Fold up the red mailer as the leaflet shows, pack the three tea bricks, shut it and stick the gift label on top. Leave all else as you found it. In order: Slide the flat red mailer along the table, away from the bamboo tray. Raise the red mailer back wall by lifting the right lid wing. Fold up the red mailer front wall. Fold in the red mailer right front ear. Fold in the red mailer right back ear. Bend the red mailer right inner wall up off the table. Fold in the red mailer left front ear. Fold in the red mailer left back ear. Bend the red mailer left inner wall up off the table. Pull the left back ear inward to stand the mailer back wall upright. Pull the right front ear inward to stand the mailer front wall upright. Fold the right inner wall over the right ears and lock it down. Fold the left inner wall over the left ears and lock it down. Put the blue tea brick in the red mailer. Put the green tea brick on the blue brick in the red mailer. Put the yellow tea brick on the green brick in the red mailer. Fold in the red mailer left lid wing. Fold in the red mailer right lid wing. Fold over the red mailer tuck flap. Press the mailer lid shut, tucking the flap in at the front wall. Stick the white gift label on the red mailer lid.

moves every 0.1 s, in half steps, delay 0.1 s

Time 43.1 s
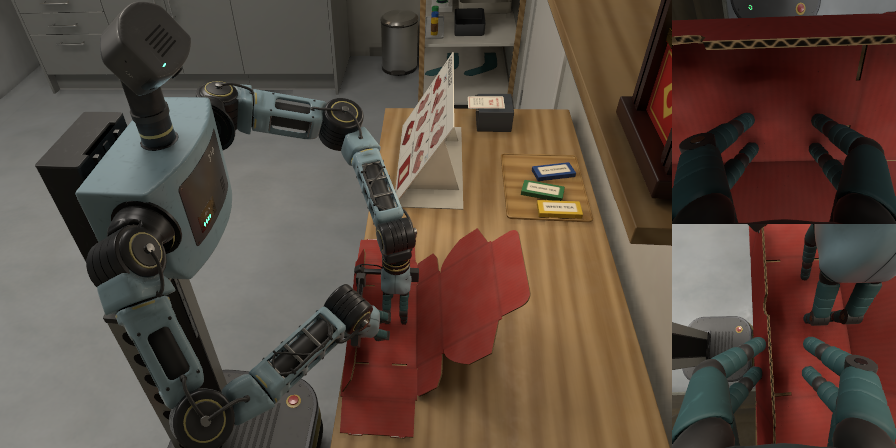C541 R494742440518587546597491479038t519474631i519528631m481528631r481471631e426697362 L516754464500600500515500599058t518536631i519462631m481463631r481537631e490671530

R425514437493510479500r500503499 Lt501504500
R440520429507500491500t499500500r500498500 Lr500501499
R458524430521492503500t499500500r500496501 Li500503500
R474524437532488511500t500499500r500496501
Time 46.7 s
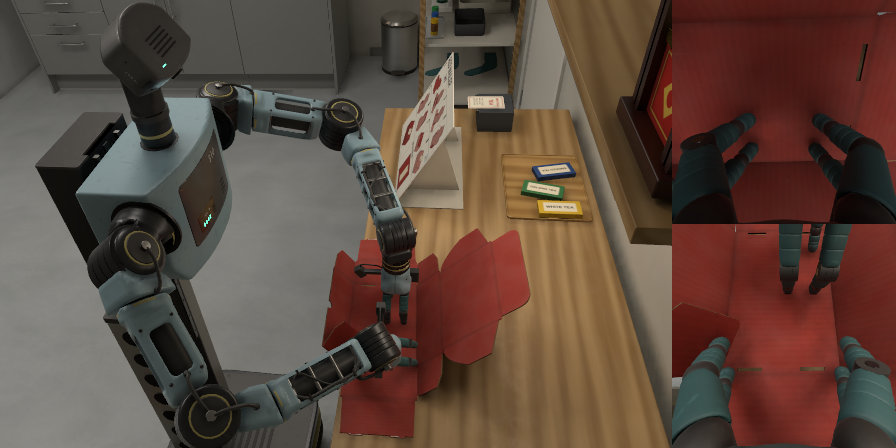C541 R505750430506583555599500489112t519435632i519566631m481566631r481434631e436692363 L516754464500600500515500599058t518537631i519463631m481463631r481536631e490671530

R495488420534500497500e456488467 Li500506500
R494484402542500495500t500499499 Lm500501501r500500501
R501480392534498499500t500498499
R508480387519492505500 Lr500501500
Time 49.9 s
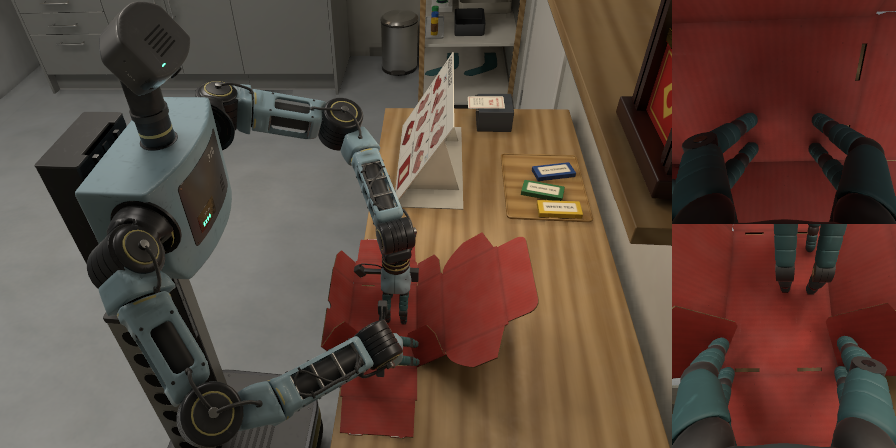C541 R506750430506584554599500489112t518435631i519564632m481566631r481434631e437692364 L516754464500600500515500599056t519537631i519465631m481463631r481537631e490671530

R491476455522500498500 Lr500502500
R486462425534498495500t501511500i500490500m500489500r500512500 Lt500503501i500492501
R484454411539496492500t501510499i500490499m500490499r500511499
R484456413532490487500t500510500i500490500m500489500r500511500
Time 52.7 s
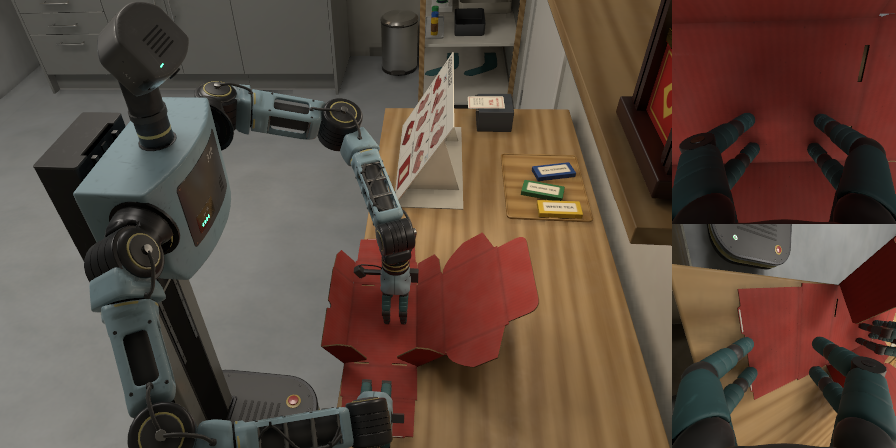C541 R501749395507583555509444583062t519459631i519537631m481537631r481459631e424687354 L516754463500600500515500599061t518539631i519462631m481465631r481535631e490671530

R501458516t500504500
R502442522t500507500r500507501 Lt501500500m500497500
R504434536t500508500r500508501 Lt501499500r500501500
R506436550t500509500r500509501 Lm500496500
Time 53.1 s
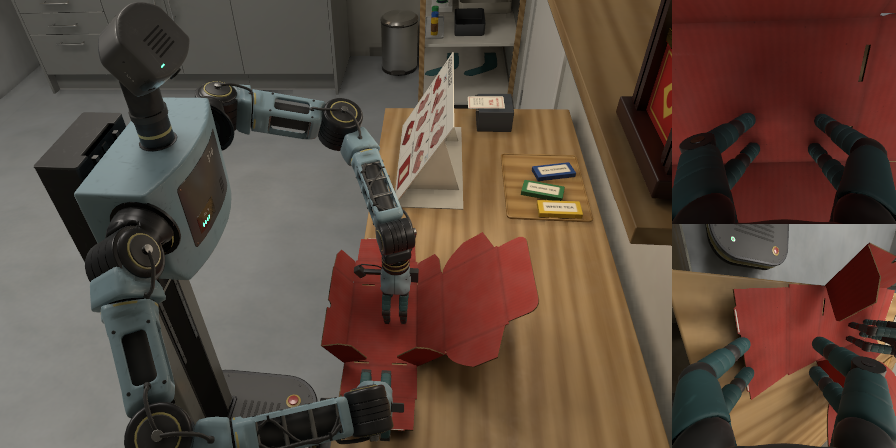C541 R501741397507583555509444583063t519458631i519537631m481537631r481458631e423685352 L516754464500600500515500599061t518540631i519463631m481464631r481536631e490671531

R508446562t500510500r500510500e516490499 Lt500498501m500496501
R504470536r500510500e510492498 Lt500497501i500502501m500496501
R497502482t500509500r500510500 Lr500501501
R492538438r500507500 Lt500498500m500500501r500499500
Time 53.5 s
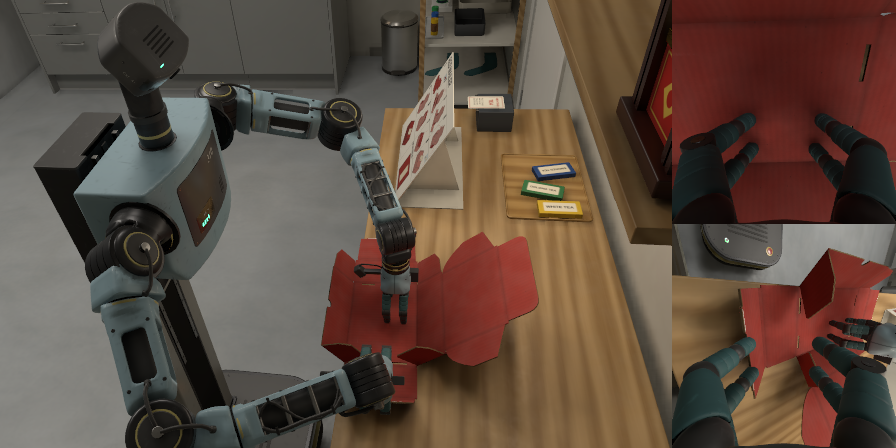C541 R502734402507583555509444583055t519466631i519537631m481537631r481465631e425683352 L516754464500600500515500599060t519539631i519462631m481462631r481537631e490671531

R492562424t500501500r500503500 Lt500496500i500508500m500507500r500493500
R493570444t500496500r500497500 Lt500493500i500513499m500513499r500488499
R496566478t500495500r500495500 Lr500489499
R500550510 Lt500493499i500510499m500509499r500492499
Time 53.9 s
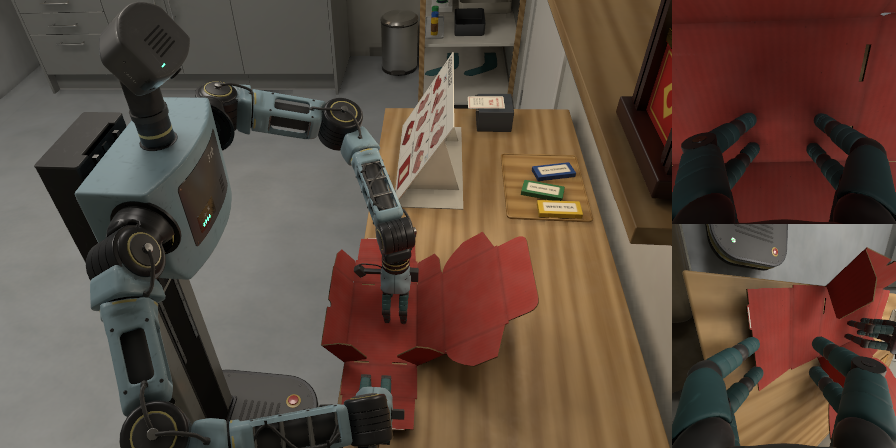C541 R500745392506582557509443581056t519465631i519537631m481537631r481466631e423685352 L516754464500600500515500599056t519539631i519467631m481468631r481529631e490671531

R503526534r500497500 Li500504500m500503500r500499500
R504502540 Lt500495500i500501500m500499500r500504500
R504482536 Li500499501m500497501r500505501
R504462528 Lt500499501i500498501m500496501r500506501
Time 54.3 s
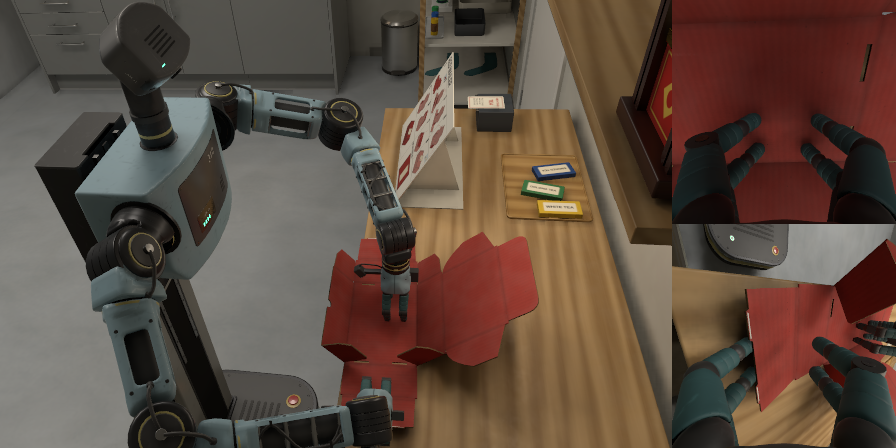C541 R501747397506582557509443582058t519463631i519537631m481537631r481463631e424687353 L516754464500600500515500599051t519535630i519468630m481470630r481528630e490671531

R504444524 Lt500500501r500506501
R503430530 Li500497501m500496501
R505424546 Lt500501500m500495500
R508424562 Lr500505500
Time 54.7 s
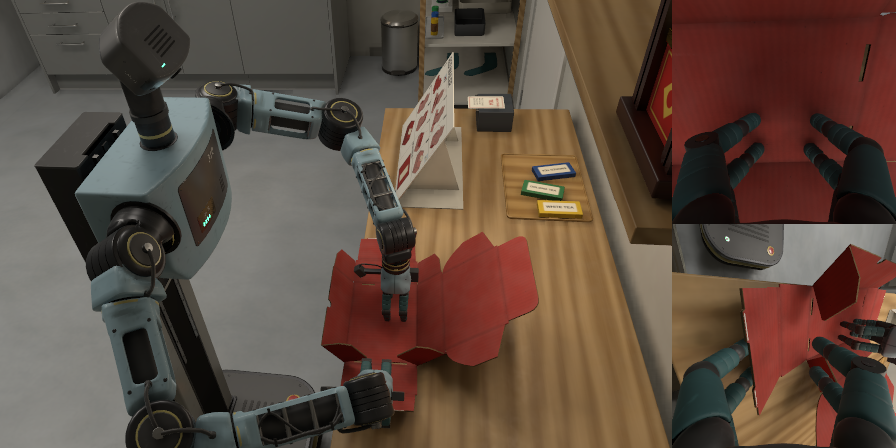C541 R502737402507582556509443582058t519463631i519537631m481537631r481463631e424684352 L516754464500600500515500599051t519535631i519468631m481470631r481531631e490671531

R508430576
R510438584
R511446591r500500499 Li500496501r500504501
R511456595r500501499
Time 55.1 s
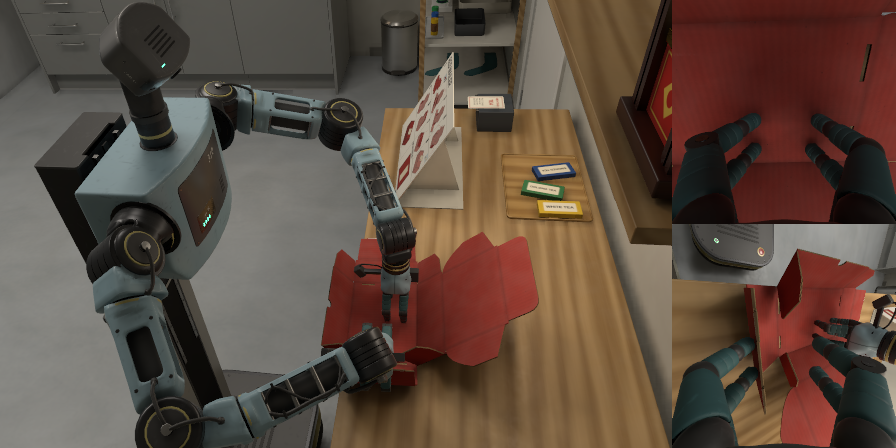C541 R503726415507582556509443582058t519463631i519537631m481537631r481462631e430684354 L516754464500600500515500599051t519535630i519469630m481466630r481532630e490671531

R512466599e550508530 Lm500498501
R506482562
R498500488
R491518418 Lt500501501
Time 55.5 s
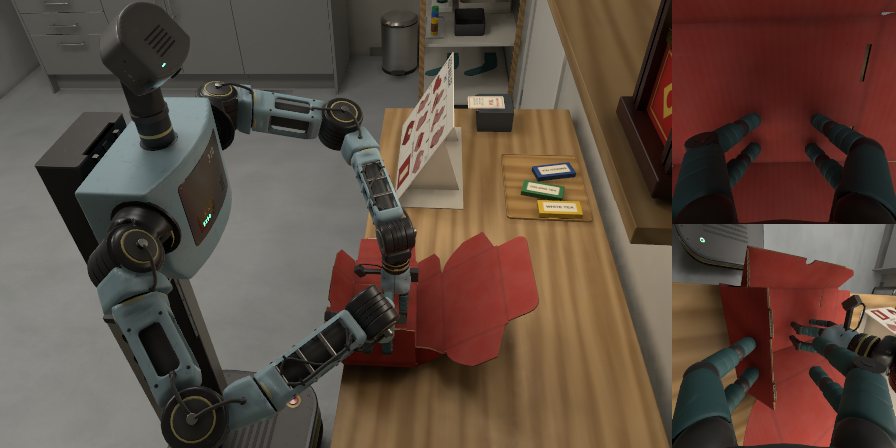C541 R504721426506582556509443582058t519463631i519537631m481537631r481463630e435685357 L516754464500600500515500599051t519535630i519468631m481465631r481532630e490671531

R487534381
R486534379r500500501
R488520387
R489498409
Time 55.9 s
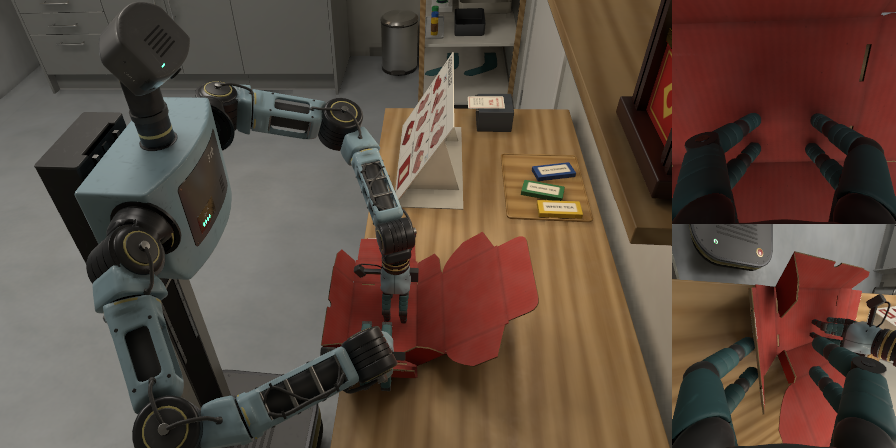C541 R502726405507582557509443581058t519463631i519537631m481537631r481463631e426682352 L516754464500600500515500599051t519535631i519468631m481466631r481533631e490671531

R492476437
R497454472
R501436506
R504440522
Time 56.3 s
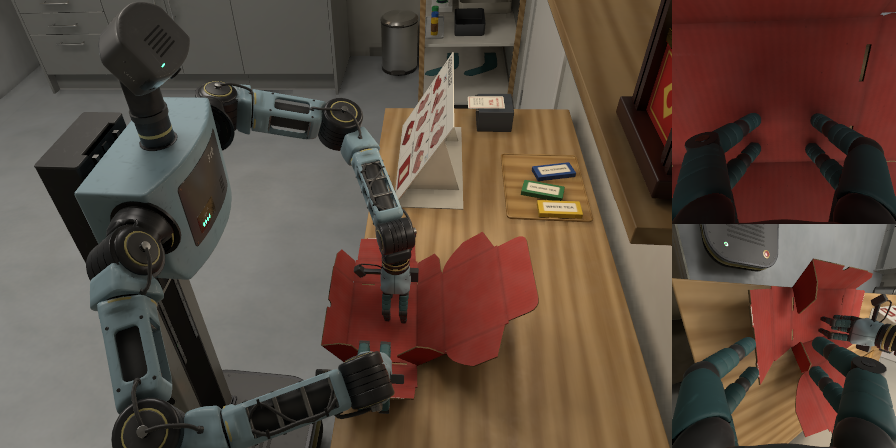C541 R501720398507582557509443582058t519463631i519537631m481537631r481463631e423678349 L516754464500600500515500599051t519535631i519468631m481466631r481533631e490671531

R502460522
hold
hold
hold
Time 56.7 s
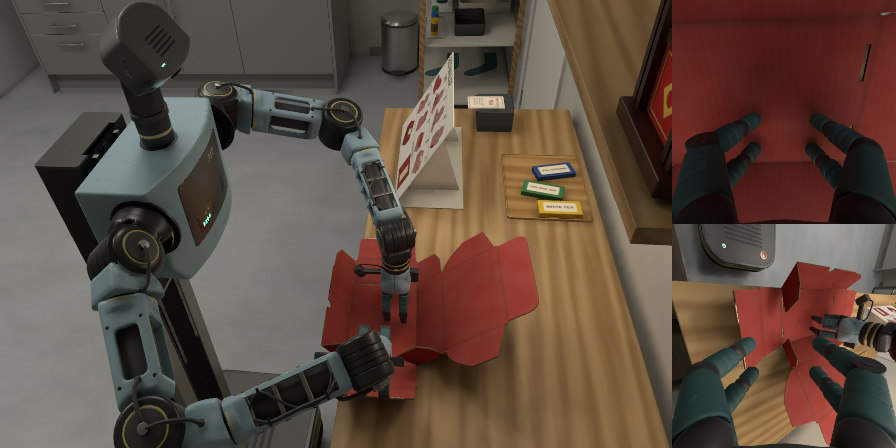C541 R501715400507582557509443582058t519463631i519537631m481537631r481463631e424678349 L516754464500600500515500599051t519535631i519468631m481466631r481533631e490671530

hold
hold
hold
R501500504
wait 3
R506504525486500502500 L495472509498496502500t500502500i500495500m500498500
R512508551472500504500 L494428515495488505500t500508502i500489502m500491502r500511502e506462536
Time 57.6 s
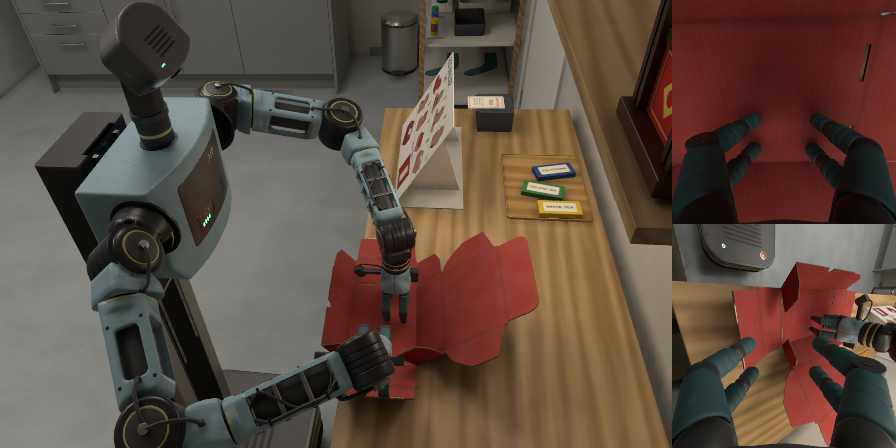C541 R502715401506583556510444582058t519463631i519537631m481537631r481463631e425678350 L516754464500600500515500599053t519536631i519467631m481465631r481534631e490671531

R517510570460500504500 L490398526487472510500t500520502i500477502m500479502r500522502
R515510579456500503500 L484398541480454515500t500528500i500471500m500472500r500529500
R513512583456500503500 L478416552477442522500i500476498m500476498r500524498
R515516591456500503500 L477430556474436525500t500513498i500485498m500485498
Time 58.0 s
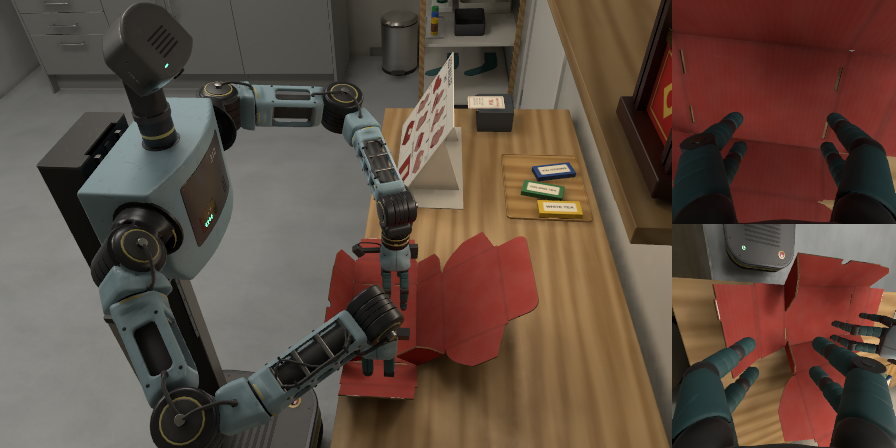C541 R505718413503594534511466593058t519463631i519537631m481537631r481463631e437680356 L514737469494599490492510599105t519562632i519441632m481441632r481559633e489664544

R518520600458502505500 L477446558474436525500
R520524612460502504500 L475458559472434525500
R521528618466500503500e592500607 L472472563474434525500e446498602
R517536617470500501500e580498609 L468484566472434527500r500501500e435498602
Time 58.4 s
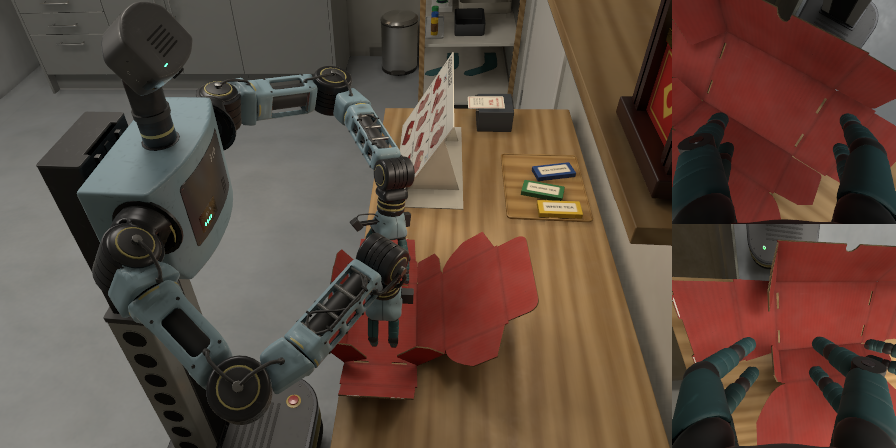C541 R508722430500599511512489599058t519463631i519537631m481537631r481463631e454681372 L510730478488595470454521586112t519566631i519434631m481434631r481565631e482664562

R511556595478500500500 L463498571474436527500
R507582570484500501500 L461508573474436527500
R504604540 L459514573474436525500
R501616520 L461516571474436525500
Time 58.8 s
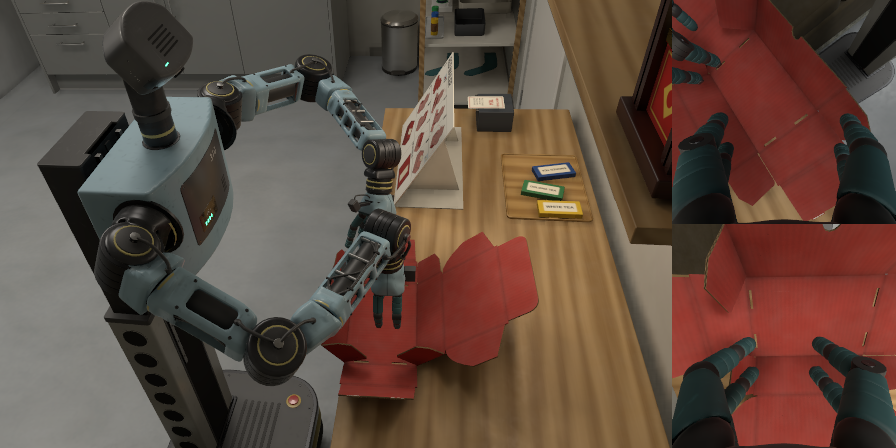C541 R511734444499600499512501599058t519463631i519537631m481537631r481463631e461684386 L504730490489586451422523558112t519566631i519434631m481434631r481566631e468664579

R497608507 L461518569474436525500
R496594501 L461518569474436525500
R495576497 L459520572474436525500
R497562496 L461518569475440522500
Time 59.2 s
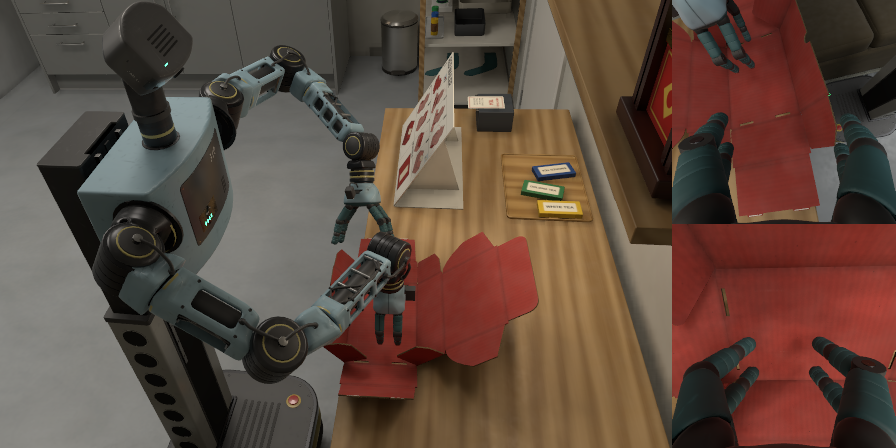C541 R511751445499600499512501599058t519463631i519537631m481537631r481463631e459690389 L498733502499576435404517521112t519566631i519434631m481434631r481566631e450661590

R498538498 L472512549483458517500
hold
R497516496m500501500
hold
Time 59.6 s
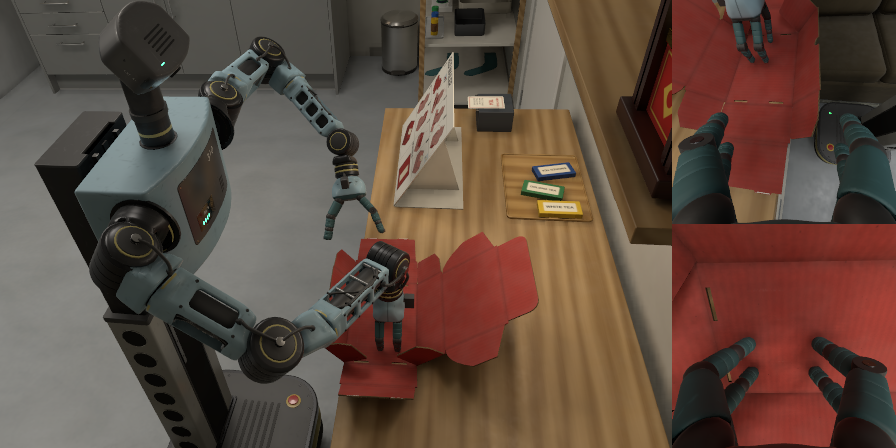C541 R511754445500600500512500599057t519463631i519537631m481536631r481463631e459691390 L494734509507571430401511501112t519566631i519434631m481434631r481566631e442658593

Rm500502500 L502502498500500500500
L500500498
hold
Rr500501500
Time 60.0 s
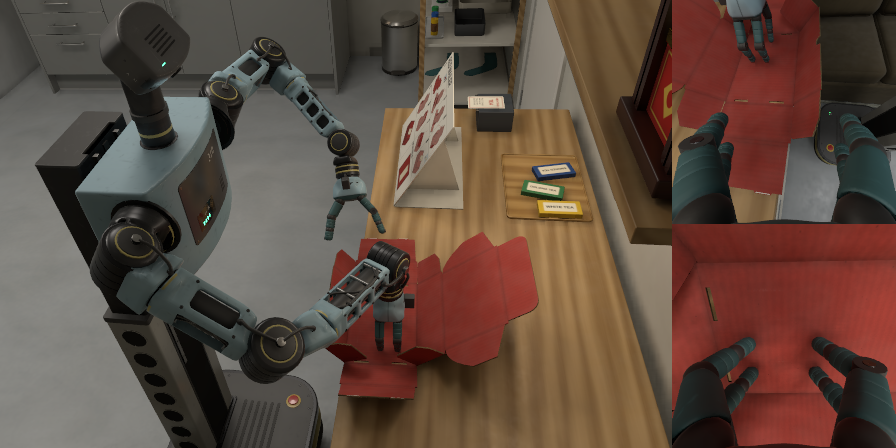C541 R511754445500600500512500599057t519463631i519537631m481536631r481463631e459691390 L494734508507571430401511501112t519566631i519434631m481434631r481566631e442658593

hold
Rm500503501
Ri500501501 L501498494
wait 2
L502500498
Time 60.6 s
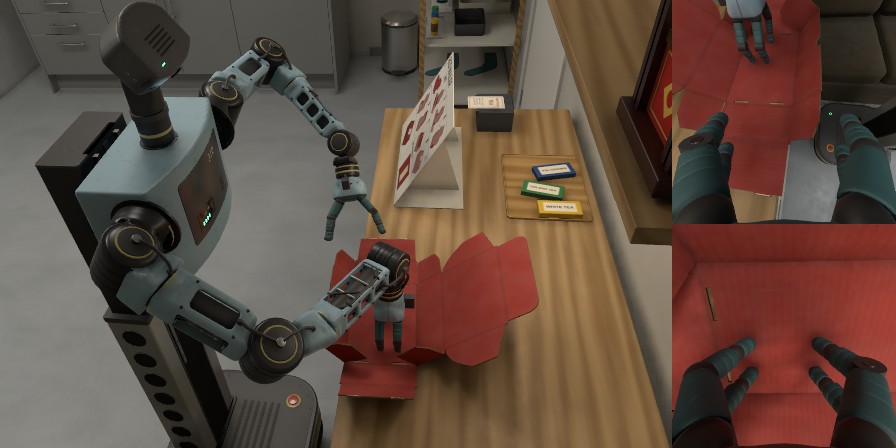C541 R511754445500600500512500599057t519463631i519537631m481536631r481463631e459691390 L494734508507571430401511501112t519566631i519434631m481434631r481566631e443659593

Ri500502501
Rm500504501
hold
L500516498
R497516496 L500548498
Ri500502500 L499570496
Rm500504500 L502574498500502502500
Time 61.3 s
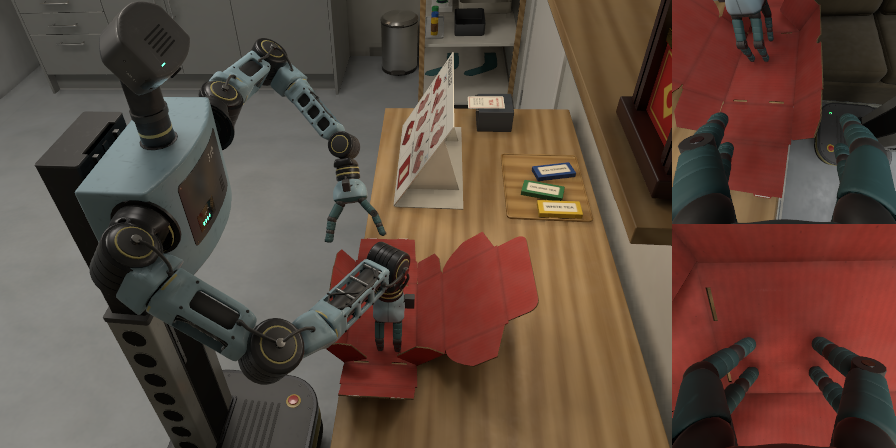C541 R511754445500600500512500599057t519463631i519537631m481536631r481463631e459691390 L495739508507571430401511501112t519566631i519434631m481434631r481566631e445661592

L507558495
Rt499499501r500501501 L518540489
Rm500505501 L536520484498500500500
L555502479496502503500
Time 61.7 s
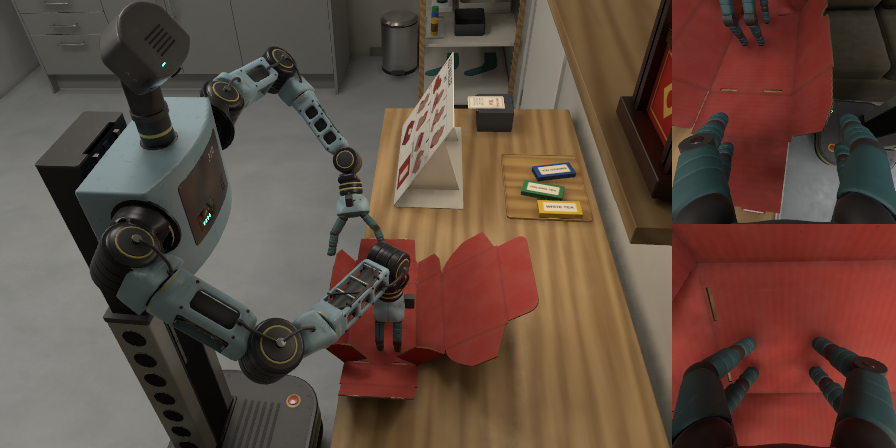C541 R511754445500600500512500599057t519463631i519537631m481537631r481463631e459691390 L496748507505571430400510502112t519566631i519434631m481434631r481566631e450666589

L567490473493506507500e552520469
L571486460492512511500t500499500e562524459
Rr500501500 L564486445492512513500e569524450
L552490431498512512500
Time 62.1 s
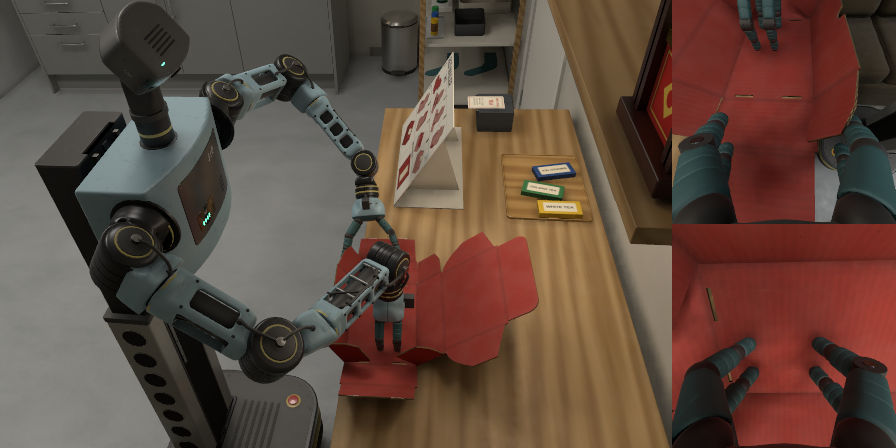C541 R511754445500600499512501599057t518463631i519537631m481536631r481463632e459690390 L507747502498568427400505507112t519567631i519434631m481434631r481566631e460670583

L536494423509508507500
L519500420523504502500t500498501
L502510423534500499500
Rt500498500i500502501 L488520429542498495500
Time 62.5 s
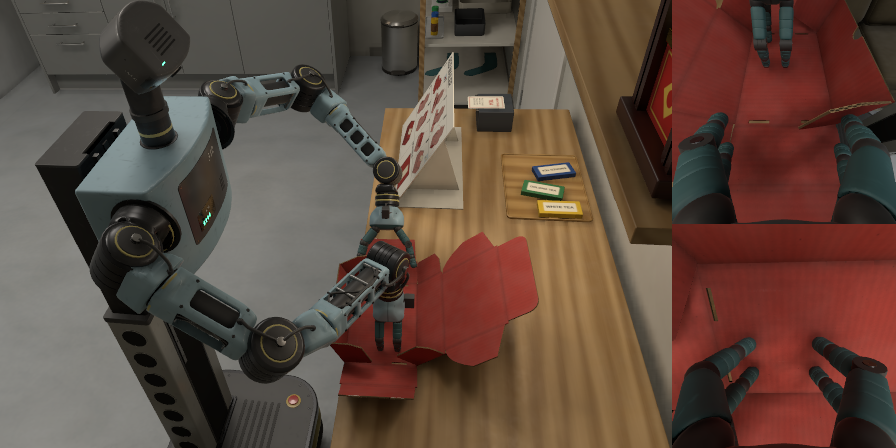C541 R511754445500600500512500599057t518463631i519537631m481537631r481463631e459690390 L512747489491572431401500512112t518567631i519434631m481434631r481566631e471671574

L483520446536498494500t501497501
Rm500506501 L487514470523498494500
L498502502504494497500
Rt500498500 L508494537486484500500e470496537
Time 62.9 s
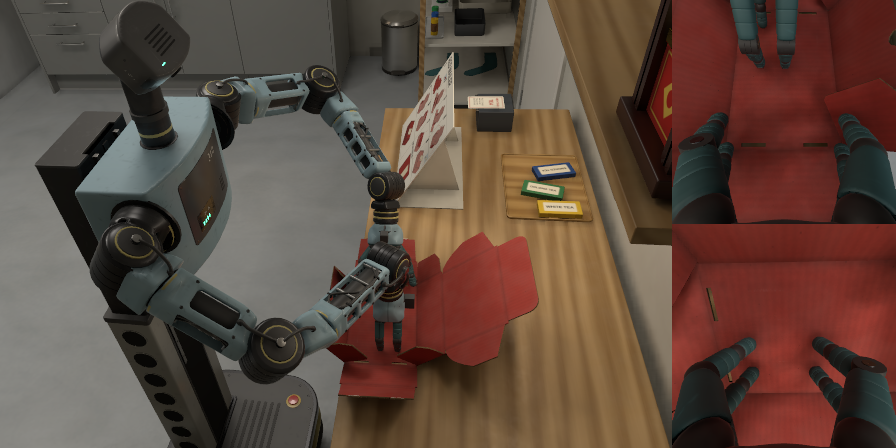C541 R511754445500600500512500599057t518464631i519537631m481537631r481463631e459690390 L510750481494584446401500511112t519564632i519434631m481434631r481566631e476668568

Rm500506500 L515488565472474503500t500501500
Rt500497500r500500499 L521484582468468501500
Ri500501500 L527480589477468506500
L533478594496470515500t500501499
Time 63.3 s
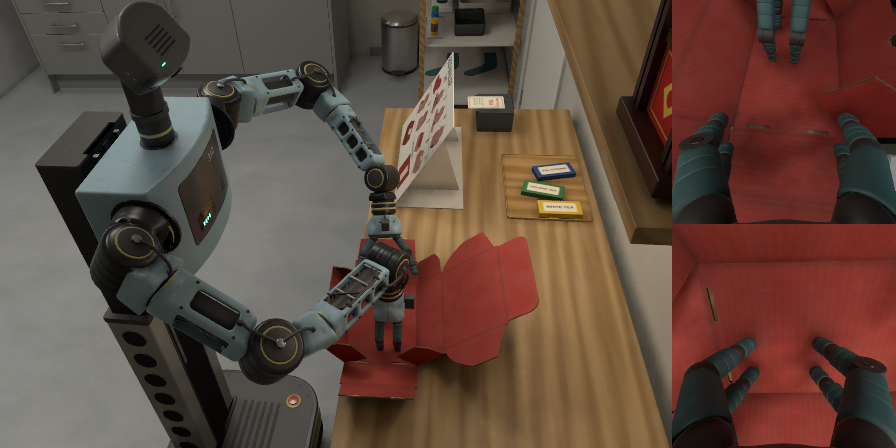C541 R511754445500600500512500599057t519463631i519537631m481538631r481463631e459691390 L513747492502575434400500497112t519565632i519434631m481434631r481566631e466668579

Rm500504500r500500501 L544480584512480524500
Rm500504500 L557486564521490531500
L569496537524502535500
Rm500503500 L578504516524510535500e586506415
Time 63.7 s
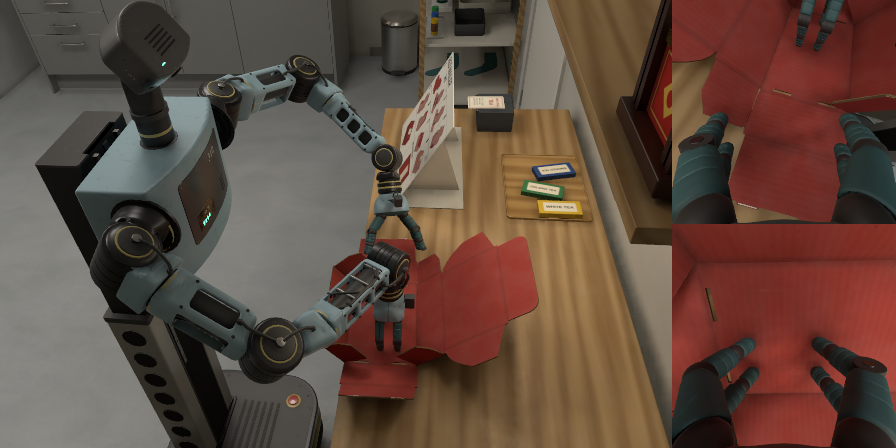C541 R511754445500600500512500599058t519463631i519537631m481538631r481464631e459691390 L521745506498578438402487486112t519566631i519434631m481434631r481566631e468667578

Rr500499500 L567508491519514531500
L547508466514512522500
Ri500503501m500502501 L518508450508508513500
L491508447
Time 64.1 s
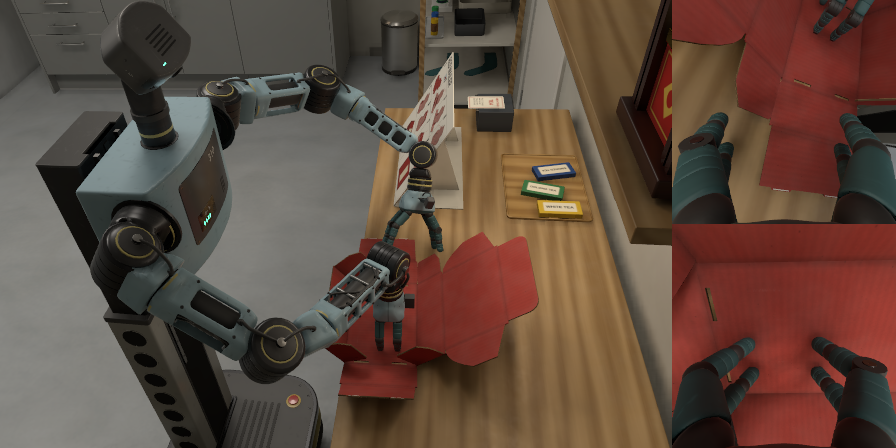C541 R511754445500600500512500599058t519463631i519537631m481539631r481463631e459691390 L531746504480582446405471490112t519566631i519434631m481434631r481566631e480669563

Rr500499501 L471504456499498496500
Rm500501501 L452498469493492485500
L442494479488486474500
Rt500499501r500498501 L438492478484484466500
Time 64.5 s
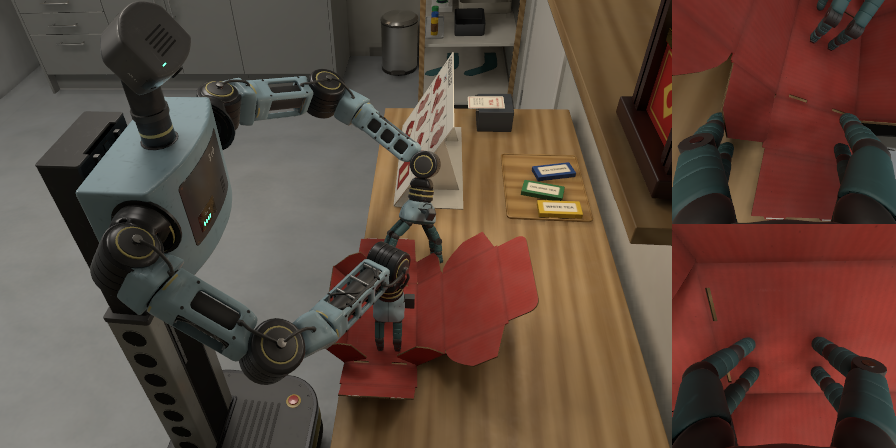C541 R511754445500600500512500599058t519462631i519537631m481539631r481463631e459691390 L526746498485582446404475489112t519566631i519430630m481434631r481566631e476668568

Rm500500501 L441496473478488465500i500506502
L448500468473500468500i500509504
L461502470473514474500i500510504
Ri500504500m500501500 L470500475478526479500i500508503
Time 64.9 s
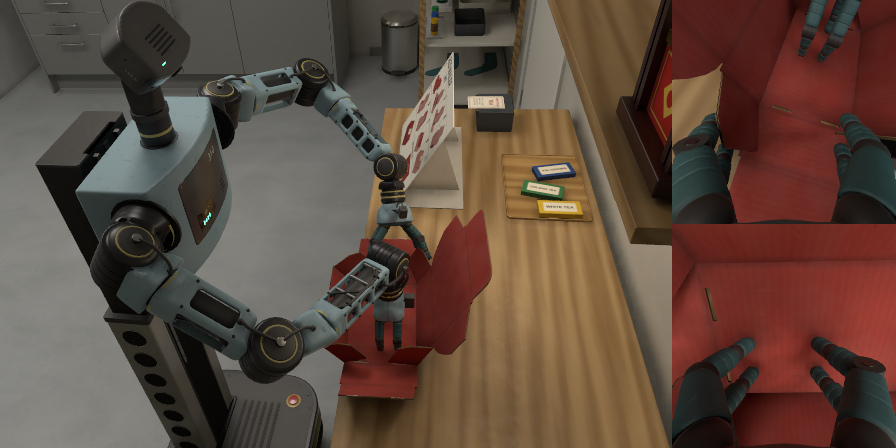C541 R511754446500600500512500599058t519462631i519536631m481538632r481463631e459691390 L517746493504576435401493485112t519566631i519431630m481434631r481566631e467668578

Rm500499500 L477502471492534485500i500507503e507512491
L482504464505538493500i500505502e528504473
Rr500498500 L488512451522534496500e551492453
Rt500500499i500505501 L494524440534522499500
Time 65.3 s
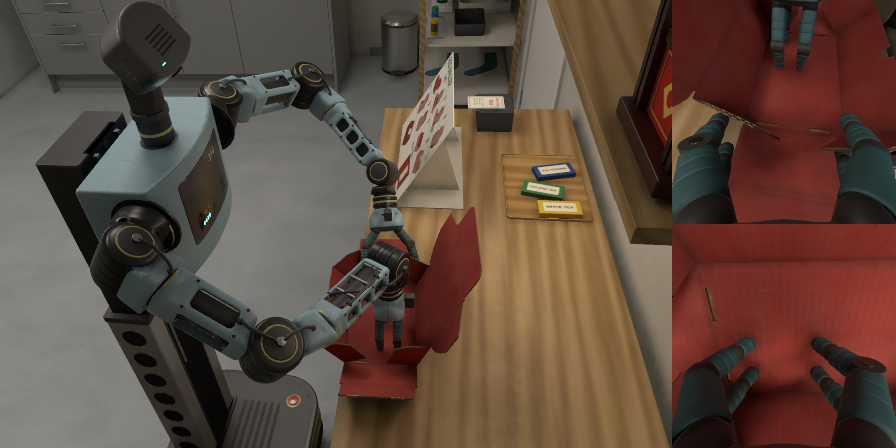C541 R511754446500600500512500599058t519462632i519536631m481538631r481463631e459691390 L513746489498573432400501504112t519566631i519434631m481434631r481566631e470669575

L501526443536512498500t499500501
Rt500501500 L502518461i500502501
Rt500501500 L500512478t499501500r500493503
Ri500506500 L498508488504496497500i500499500r500490505
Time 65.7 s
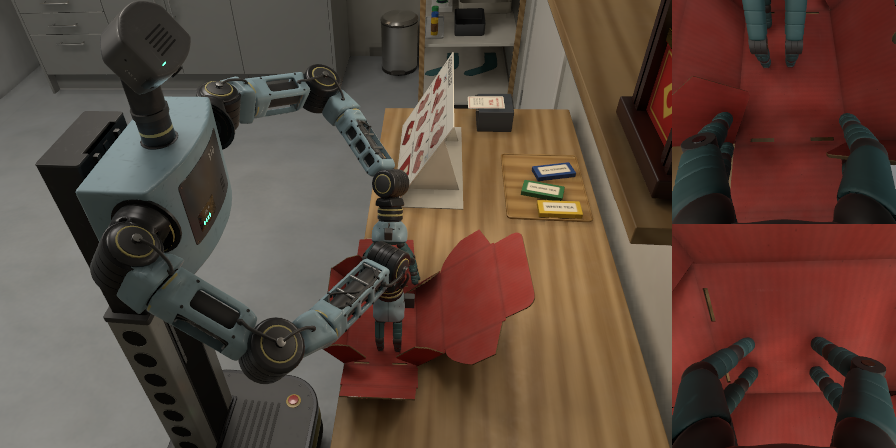C541 R511754445500600500511500599057t519462631i519536631m481537631r481462631e459691390 L513749482492584446401499513111t518566632i519438633m481434631r481573628e478667566

Li500498499r500489505
Rr500501500 Li500498499r500487506
Li500497499r500486506
L503504491t500494500i500503499m500506500r500483504
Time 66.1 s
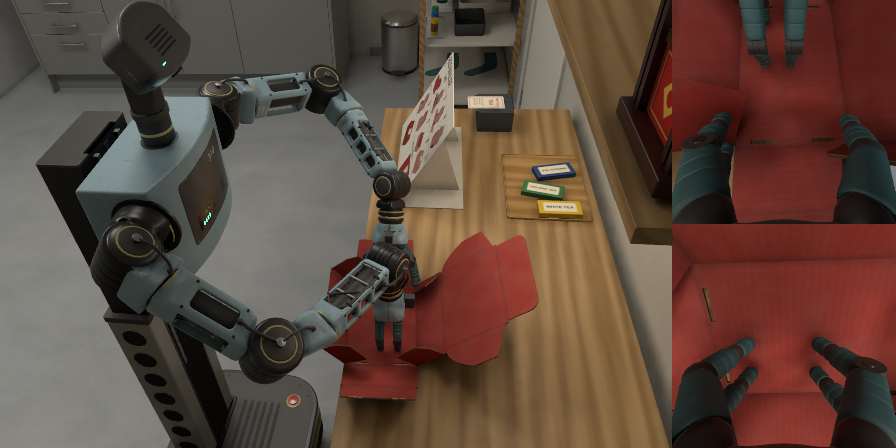C541 R511754445500600500511500599059t519462631i519537631m481537631r481462631e459691390 L513749482491585447401499514112t518566631i519437632m481434631r481573628e478667566

Rt500501500 L513484494t500488500i500509499m500512500r500480503
Ri500505501 L526462496i500510499r500481503
Rt500502501 L532440507t500491499i500510499m500510499r500480503
Rm500499500 L527434526498496498500t500490499i500510499m500510499r500482502
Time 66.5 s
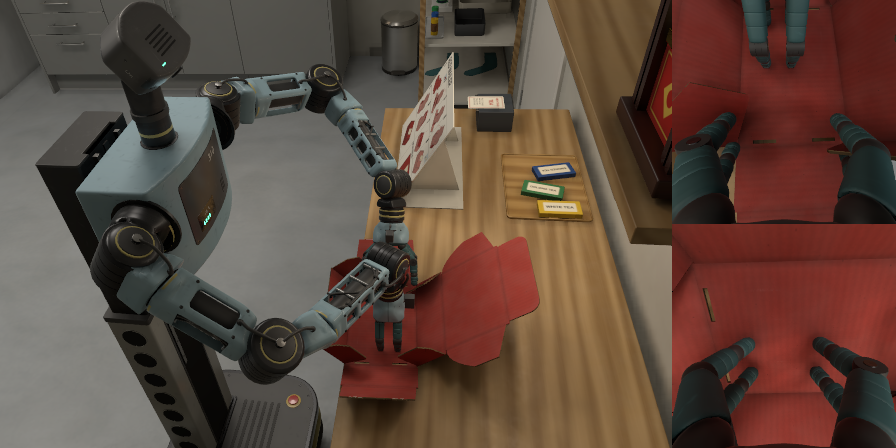C541 R511754445500600500511500599059t519463631i519538631m481538631r481462631e459691390 L515745482493584447401500513093t518554632i519445632m481444632r481561630e478665567

Rt500501501r500501501 L512436551498500498500t500489500i500511500m500511500r500486501
Ri500503501 L503438566497506494500t500489500i500512500m500512500r500487501
L495452568498514490500t500495500i500511500m500512500r500487500
Rm500498500 L494468560497524484500t500496500i500505500m500505500r500495500
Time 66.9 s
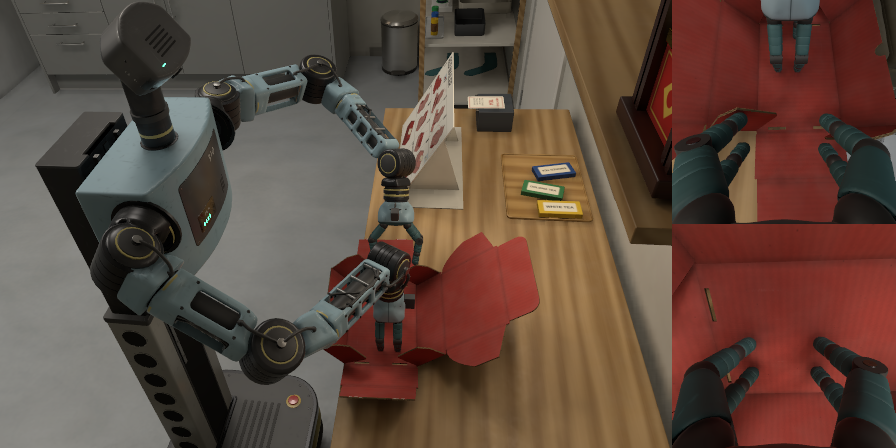C541 R511754445500600500511500599059t519463631i519538631m481538631r481463631e459691390 L517734490494584446401502514068t518542631i519457631m481456631r481544631e472661575

Rm500498500 L493486554498536476500t500496500i500504500m500505500r500496500
Ri500503500 L492496552497544472500t500494499i500509499m500509499r500491499
L492500552497550466500t500482497i500527495m500527495r500473495
L490504552495552466500t500495499i500508499m500508499r500492499
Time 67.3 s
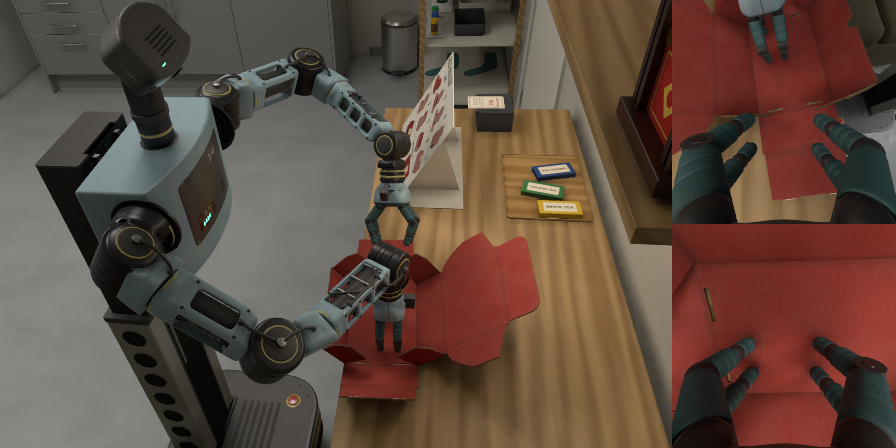C541 R511754445500600500511500599059t519463631i519538631m481537631r481463631e459691390 L516732500495584446407516534055t518536631i519465631m481465631r481536631e466661580

Rm500498501 L492506552494554464500t500504501i500493501m500494501r500505501e469494523
Rt500501500i500502501r500501500 L492508550496556464500
L492510548496556462500i500489501r500510501
L493514546496558462500
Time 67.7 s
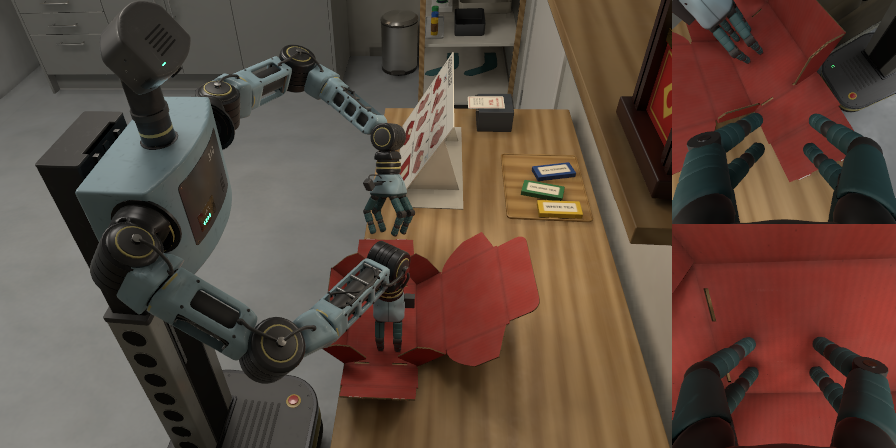C541 R511754445500600500511500599059t519463631i519538631m481537631r481462631e459690390 L515732509495583445428536560054t518536631i519466631m481466631r481534631e461660584

L495522541496558462500
L498530537496558462500
Rt500501500 L499538531496556462500
Rr500502500 L501542528496556460500
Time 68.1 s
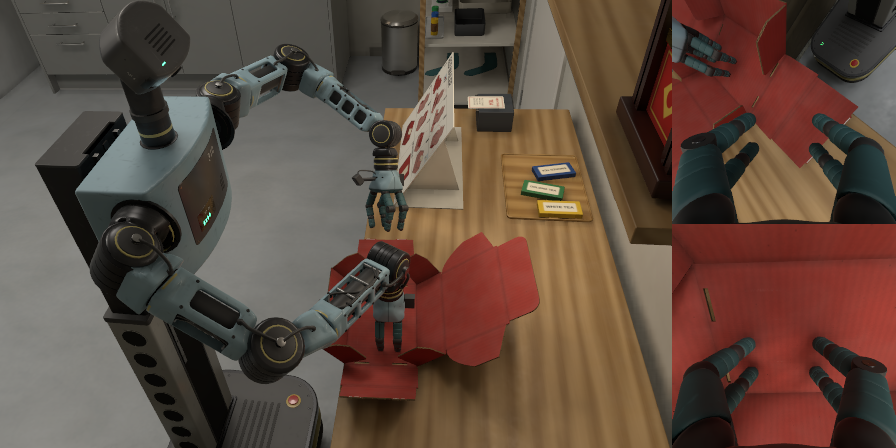C541 R511754445500600500511500599059t519463631i519538631m481537631r481462631e459690390 L514736516495583444462550577058t518537631i519463631m481463631r481537631e458662586

Ri500502500 L500548524496556460500
L501550520496554464500
L502552512496540474500
L500550502497524484500
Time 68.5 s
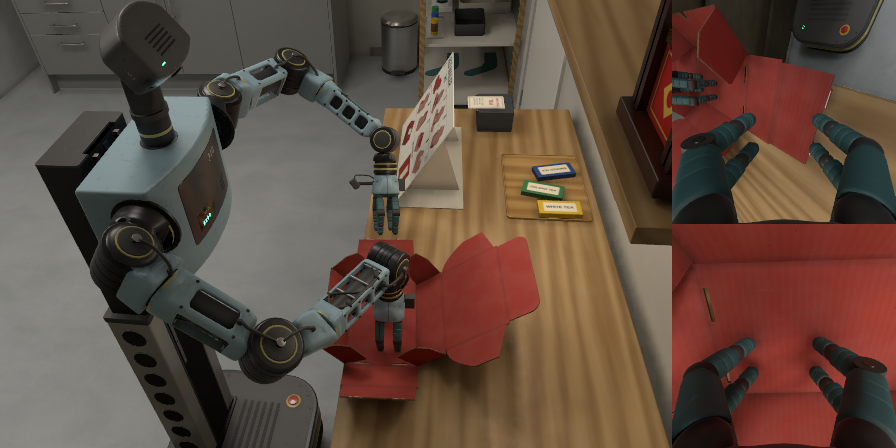C541 R511754445500600500512500599059t519463631i519538631m481537631r481462631e459690390 L514745520495582443500557582058t518537631i519463631m481463631r481537631e458665585

Rt500502500i500501500m500499500 L497536484
L497518470
Rr500503500 L496506460
L495504456e516500489
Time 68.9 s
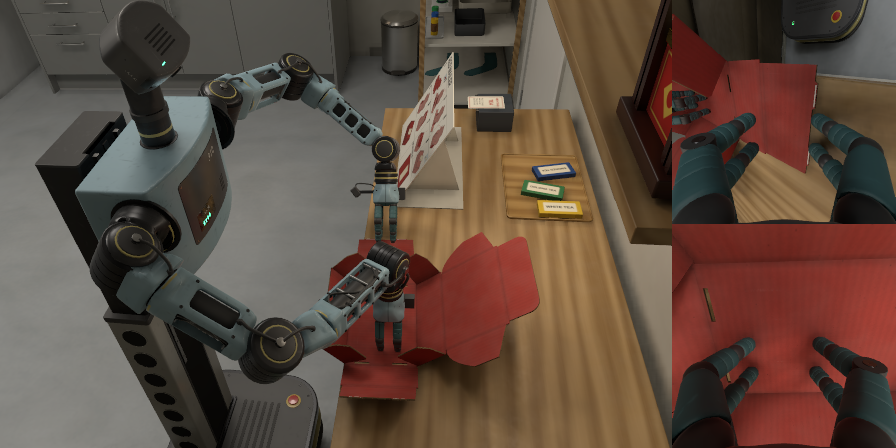C541 R511754445500600500512500599059t519463631i519538631m481537631r481462631e459690390 L514750518495582443508558581057t518536631i519463631m481463631r481536631e460667583

L495494466500500500500
Ri500501501 L496484474
L497468480r500496501
Ri500502501 L497450480t500493500r500493501
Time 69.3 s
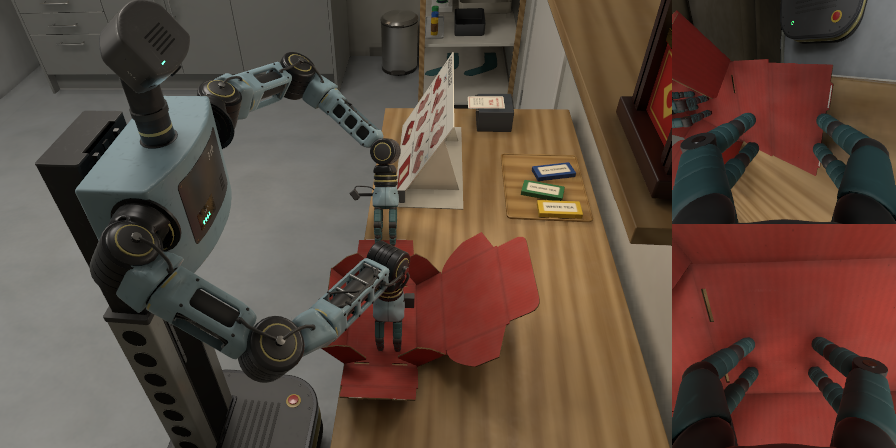C541 R511754446500600500512500599058t519462631i519537631m481536631r481462631e459690390 L513748515495583445509556583065t518544631i519463631m481463631r481544631e461665583

L495436470t500491500r500490501
Rm500501501r500503500 L495434456t500489500r500489500
Rt500503500 L493440442t500488500r500488500
L493454442t500487500r500487500
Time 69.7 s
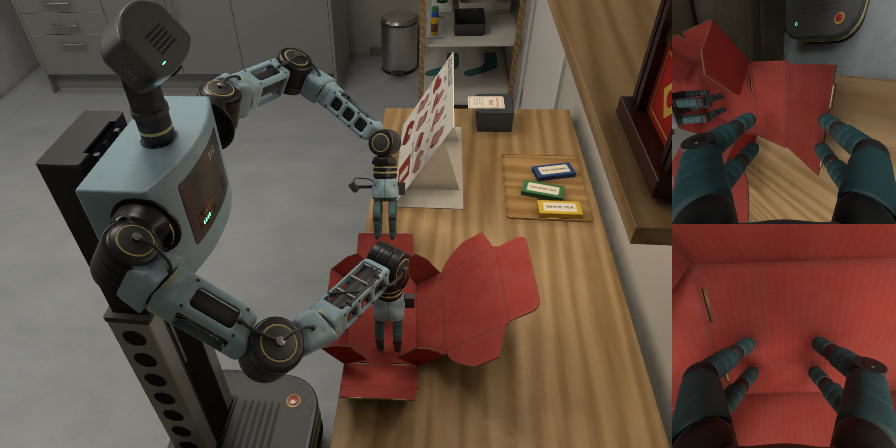C541 R511754445500600500512500599058t519462631i519537631m481536631r481463631e459690390 L513738512495583445509556583064t518543631i519463631m481463631r481543631e460662584

L498488486t500487500r500487500
Rm500502501 L504522540r500489500
L508556572r500494500
L507572568r500498500
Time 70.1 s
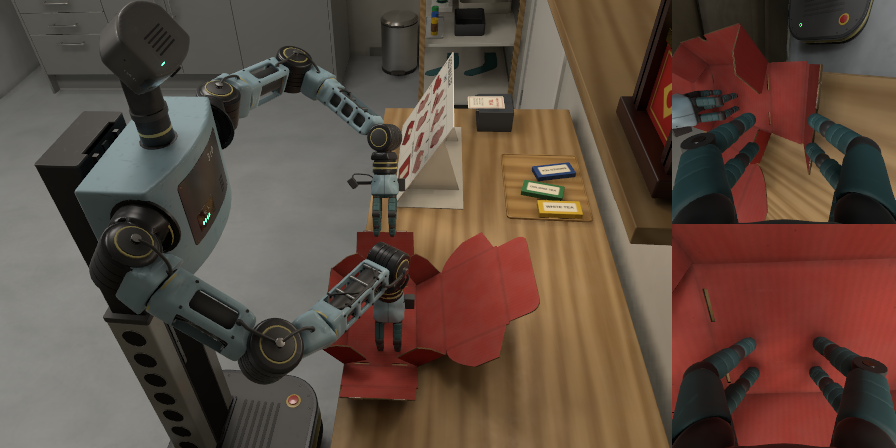C541 R511754445500600500512500599058t519464631i519538631m481537631r481464631e459690390 L513736512495583444509556582052t518531631i519463631m481463631r481530631e459663585

L502572538t500505500r500505500
L499560506t500507500r500507500e513512490
Rt500501500i500500501m500501500 L496536478r500507500
L498512462
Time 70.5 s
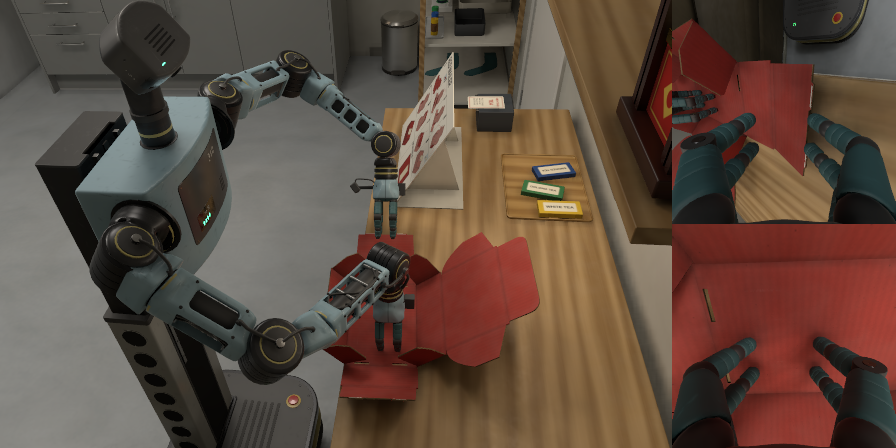C541 R511754445500600500512500599058t519464631i519538631m481537631r481464631e458691390 L514747518494582443508558581056t518535631i519463631m481463631r481534631e460665584

Ri500499500r500501500 L498490462
Rr500501501 L497474470
Rt501501501 L496454476
Rr500501501 L496436476
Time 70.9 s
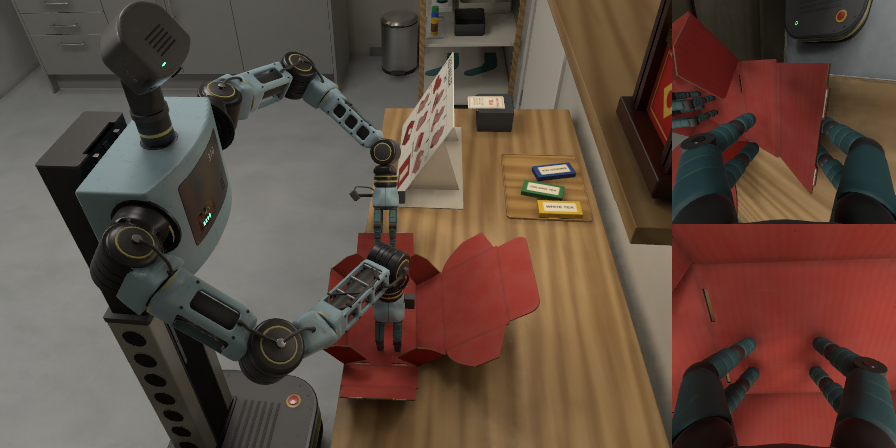C541 R511754445500600500512500599058t519463631i519538631m481537631r481463631e459691390 L513746513495582443508557582058t518537631i519463631m481463631r481537631e461664583

Rr500501501 L496426462
L495424446
Rt500501500 L493426430
Ri500499501r500501500 L491432420
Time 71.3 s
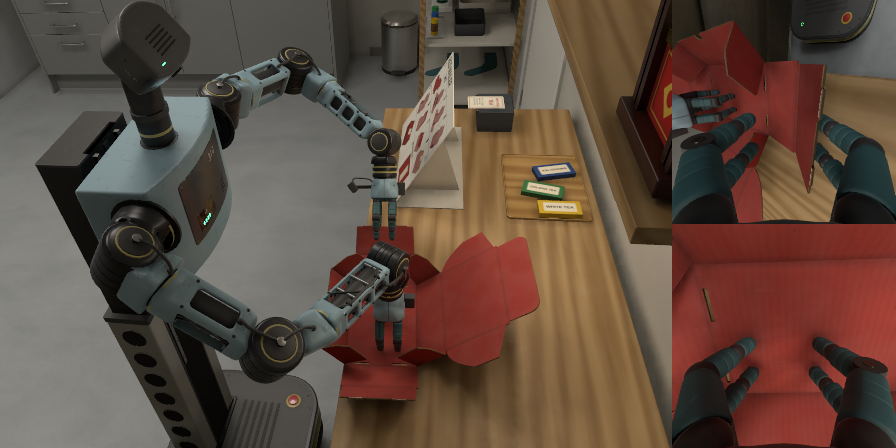C541 R511754445500600499512501599058t519463631i519537631m481536631r481463631e459690390 L513734506495582443508557582058t518537631i519463631m481463631r481537631e461662584

L492440412
L491450408e544486469
Rm500502501 L490462402e550490459
Rm500503501 L490474412r500499500
